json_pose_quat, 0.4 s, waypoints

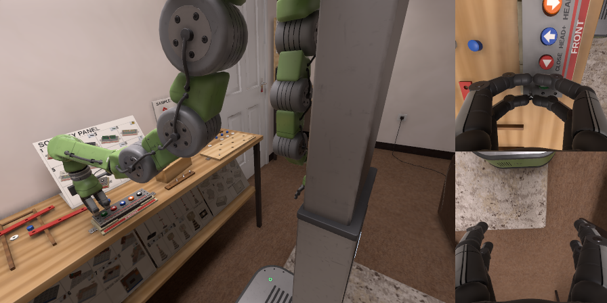R 66 -422 610, 0 -1 -100, 100 -1 0, 126, tips 18 -74 147, 18 74 147, -18 74 147, -18 -74 147. L 573 342 864, 0 -4 -100, -100 0 0, 0, tips 18 9 130, 18 -7 130, -18 -10 131, -18 10 131. Base. Camera -181 475 1330, 60 -68 -43, -78 -62 -9
{"right": {"position": [0.066, -0.422, 0.610], "rotation": [0.001, 0.709, 0.705, -0.003], "gripper": 0.126, "thumb": [0.018, -0.074, 0.147], "index": [0.018, 0.074, 0.147], "middle": [-0.018, 0.074, 0.147], "ring": [-0.018, -0.074, 0.147]}, "left": {"position": [0.573, 0.342, 0.864], "rotation": [0.013, 0.707, -0.707, 0.013], "gripper": 0.000, "thumb": [0.018, 0.009, 0.130], "index": [0.018, -0.007, 0.130], "middle": [-0.018, -0.010, 0.131], "ring": [-0.018, 0.010, 0.131]}, "base": [0.000, 0.000, 0.000]}

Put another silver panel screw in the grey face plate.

{"left": {"gripper": 0.015, "thumb": [0.018, 0.015, 0.131], "index": [0.018, -0.016, 0.131], "middle": [-0.018, -0.016, 0.131], "ring": [-0.018, 0.015, 0.130]}}
